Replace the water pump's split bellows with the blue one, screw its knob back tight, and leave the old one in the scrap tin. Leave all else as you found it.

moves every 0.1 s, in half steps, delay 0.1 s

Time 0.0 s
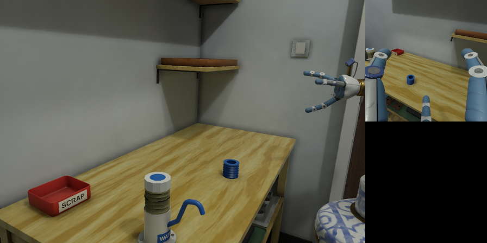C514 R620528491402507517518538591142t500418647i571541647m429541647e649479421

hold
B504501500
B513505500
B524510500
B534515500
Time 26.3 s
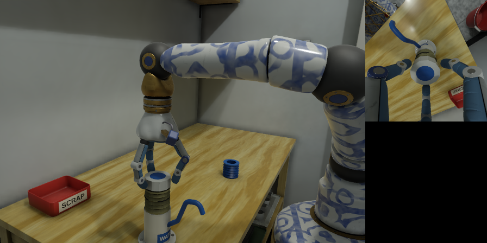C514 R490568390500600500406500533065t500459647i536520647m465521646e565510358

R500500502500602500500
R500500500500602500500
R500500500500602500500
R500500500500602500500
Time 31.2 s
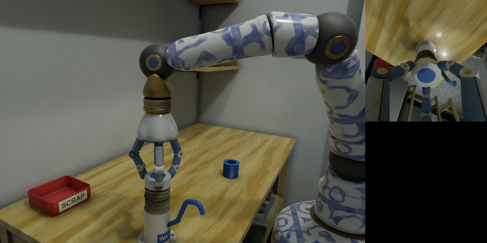C514 R490569391500600501592500460052t500467646i529517646m469518646e570493381

R500498498500502500500t500505499i493497498m507495498
R499496498500504500500t500499500i501500500m500501500
R499498498498506500500t500499500m499501500
R499500498498516500500t500498500i501501500
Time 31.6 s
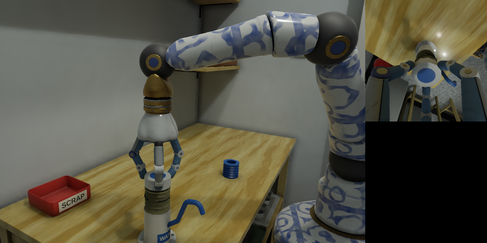C514 R490568391500600500591500459055t500465646i531518646m468519646e570494381

R500500498500550500500t500498500i500501500m498500500
R500500498502584500500t500496500i501502500m497501500
R500500500500598500500t500497500i501502500e499518463
R500500502500602500500i501502499m499501500
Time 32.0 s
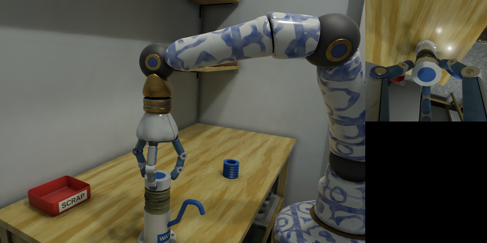C514 R490568390500600500564500423061t500462646i533519646m466520646e569496376

R500500500500602500500i501501500
R500498500500602500500
R500500500500600500500t500499500i501500500
R500500500500602500500i501500500m499500500
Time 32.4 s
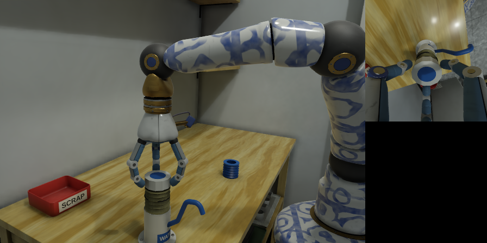C514 R490568390500600500493500400063t500461646i534520646m465521646e569500369

R500500500500602500500t500498500
R500500502500602500500
R500500502500602500500
R500498500500602500500
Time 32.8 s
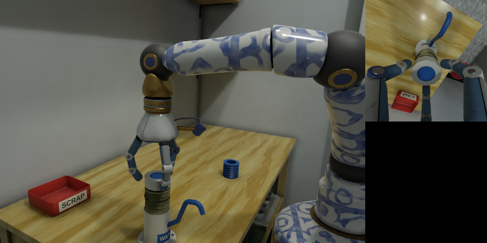C514 R490568390500600500425500434065t500459646i535520646m465521646e567505363

R500498500500600500500
R500500500500600500500e493514488
R500500500498602500500
R500500502498602500500
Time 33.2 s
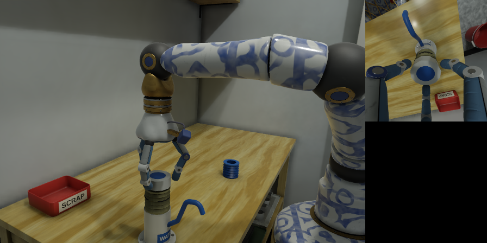C514 R490568390500600500400500505065t500459646i535520646m465521646e566509359

R500500500500602500500
R500500500500602500500
R501500502500602500500
R500500502500602500500
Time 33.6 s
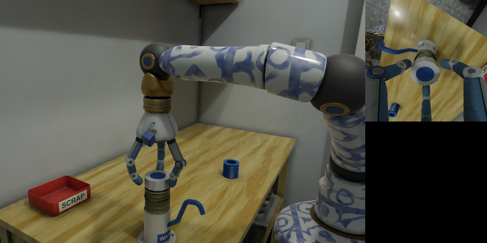C514 R490568390500600500425500567065t500459646i535520646m465521646e564513356

R500500500500602500500
R500498500500600500500
R500498500500600500500e489530487
R500500500500602500500
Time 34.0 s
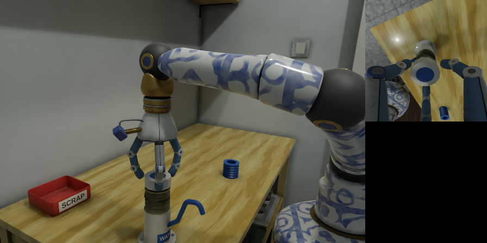C514 R490568390500600500503500600065t500459646i535520646m465521646e561520353

R500500500500602500500
R501500502500596500500
R500500502500560500500
R500500500
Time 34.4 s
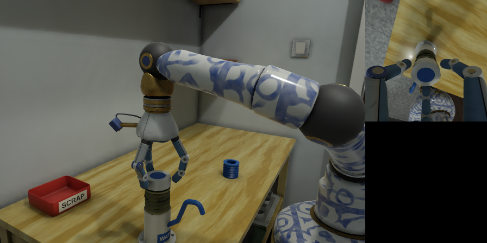C514 R490568390500600500567500574065t500459646i535520646m465521646e559525351

hold
hold
Rt500502500i498499500m502499500
R500502500t500504500i496498500m503498500
hold
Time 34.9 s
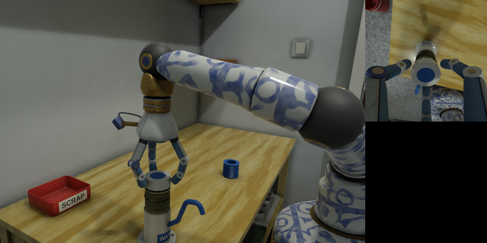C514 R490568390500600500570500572064t500460646i534520646m465520646e559525351

R500504500500496500500t500504500i496498500m504498500
R500504502500484500500t500504500i496498500m499500500
R500502502500450500500t500500501i500500501m500500501
R500500502500418500500t500508498i489493497m513493497
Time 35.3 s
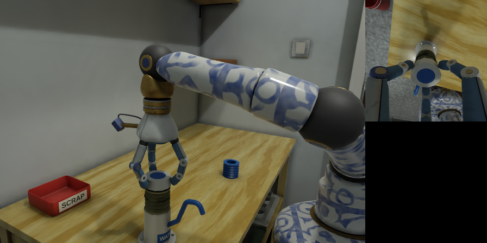C514 R490569390500600500562500578057t500464646i530518646m466519646e560523352

R500498500500402500500t500522492i474484488m530484488
R500496500500398500500t500534484i461477475m541477475
R502494500500398500500t500532486i464480478m538478478
R502494500500398500500t500529488i467483481m535479481
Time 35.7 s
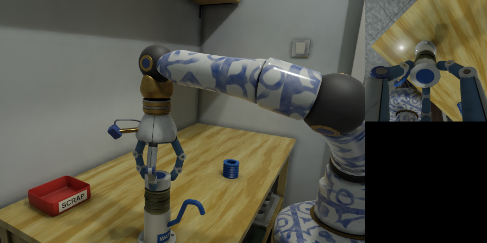C514 R489569390500600500493500600052t500465646i528515646m469519646e562517354

R501494502500398500500t500526489i469484483m532480483
R501496502500398500500t500525490i470485484m531481484
R503498503500400500500t500524490i472486485m530481485
R501496504500400500500t500524491i472486486
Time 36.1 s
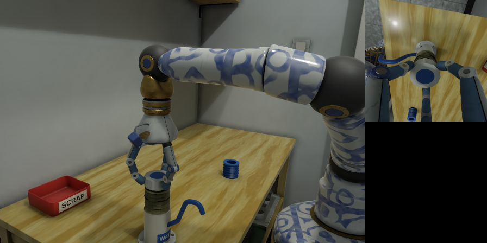C514 R490569390500600500425500566052t500465646i528515646m469518646e565511358

R501496504500398500500m529481486
R501496506500396500500
R501496506500398500500
R499496506500400500500
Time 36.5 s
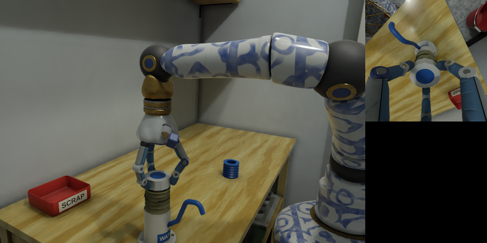C514 R490569390500600500400500495052t500465646i528515646m469518646e567505363

R499498506500400500500
R499498506500398500500
R497496505500398500500i471488486m528481486
R497496505500398500500
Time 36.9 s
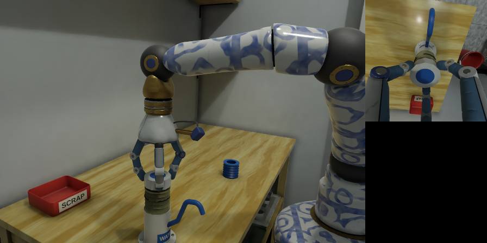C514 R490569390500600500432500427053t500465646i529515646m469518646e569500369

R495498505500398500500
R495498505500398500500
R495496503500398502500m527480486
R493494502500398502500
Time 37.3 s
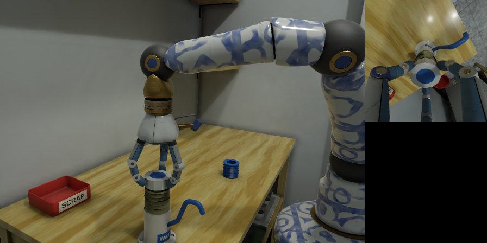C514 R491569390501600500502500400053t500465646i529516646m469519646e570496374

R494494501500398500500
R494494501500398500500
R494492499500398502500
R496492499500406502500
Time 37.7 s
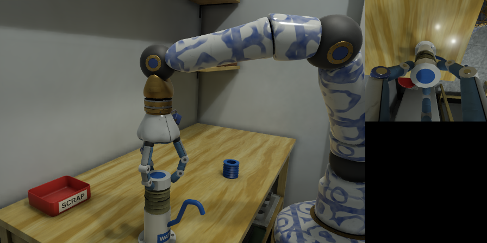C514 R490569391501600500565500424053t500466646i528516646m469519646e570495378

R496498499500440500500t500523491i471487486m527478485
hold
hold
Rt500523491i471486486m529478485
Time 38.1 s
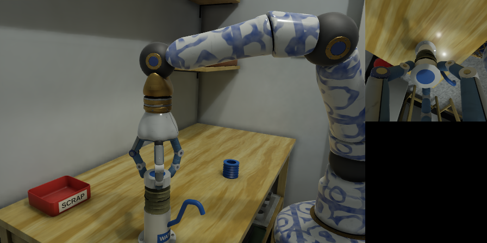C514 R490568391501600501592500460053t500466646i527517646m468519646e570494380

R497498497
R497490497498504501500t500524491m530478484
R498480500498510501500
R502466511500532500500
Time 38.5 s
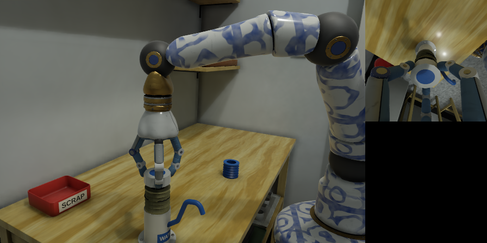C514 R490566391500600500590500457052t500466646i526517646m467518646e570493381

R506460526500554500500
R511476546500572500500e508492510
R518504562500582500500i474485487m531480485
R519530566500586500500
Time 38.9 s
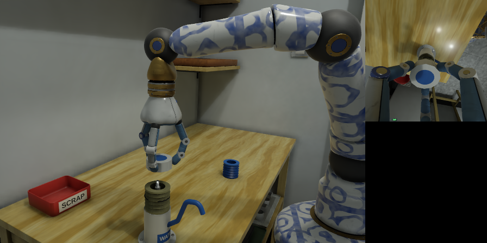C514 R492562400500600500558500419052t500466646i526517646m466517646e572492382

R518546562500588500500
R515556557500586498500
R515560555502586499500t500523491i475485487m531481485
R514564551502586500500
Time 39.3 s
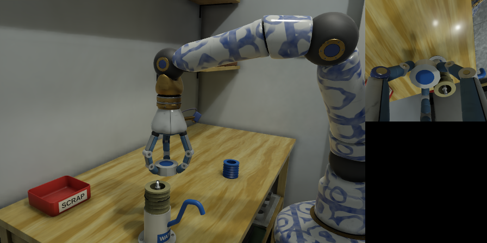C514 R496574413500600500495500400052t500466646i526517646m466517646e569495380

R512566544502584500500e472524487
R511570540500586500500
R510574535500586500500
R509574529502584500500
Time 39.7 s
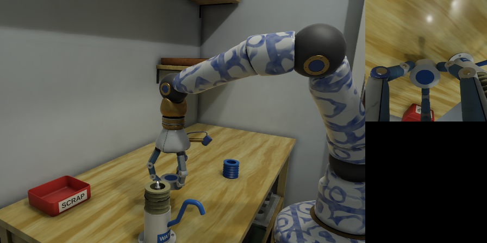C514 R498589422500600499436500424052t500466646i526517646m467518646e561501376

R505572520502578500500i475485487m532481484
R503560511500558500500
R502546507500534500500
R501528502500516500500
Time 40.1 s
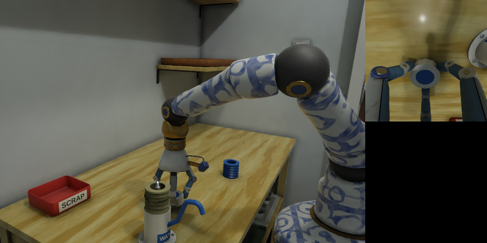C514 R499603425500600500409500459052t500466646i526517646m467518646e555509373

R500514500
R500506500
hold
hold
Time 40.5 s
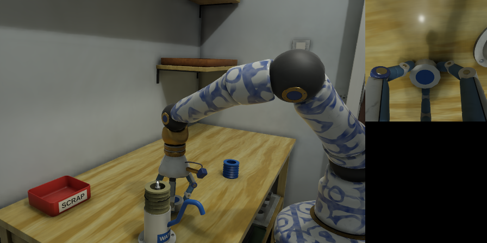C514 R499605425500600500408500461052t500466646i526517646m467518646e554510373

Rt500518494i481488492m525485490
Rt500506498i493496498m509495498
Rt500499500i500501500m499500500
Rt500499500i501501500m499500500
Rt500499500i501501500m499501500
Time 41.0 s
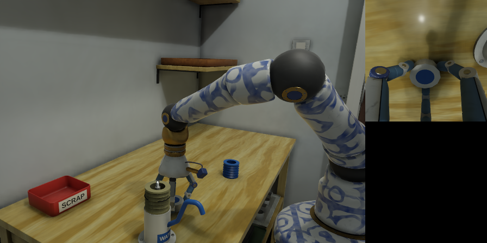C514 R499605425500600500408500461057t500464646i528518646m465519646e554510373

Rt500498500i502501500m499501500
Rt500494500i506503500m496503500
Rt500488500i513506500m490506500
Rt500487500i515507500m489507500
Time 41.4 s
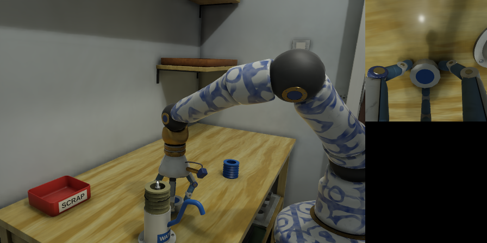C514 R499605425500600500408500460067t500458646i533520646m461522646e554510373

Rm493505500
Rm498502500
hold
hold
hold
